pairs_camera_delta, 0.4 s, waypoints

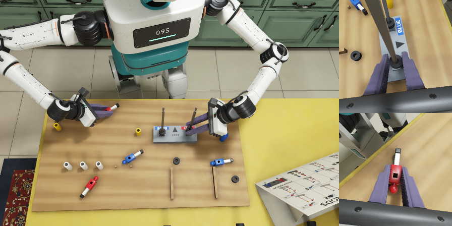R -265 -9 1177, 45 0 89, 62 72 -31, 21. L 82 62 1099, -65 31 69, 2 -90 43, 27. Base. Camera 1103, 5 -43 -90

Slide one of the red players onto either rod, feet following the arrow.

R: position x=+0 y=+0 z=+0 rotation rx=+0.0 ry=+0.0 rz=+0.0 grip=-21 | L: position x=-1 y=+8 z=+17 grip=+17 | base forward=+0 left=+0 turn_left=+0.0
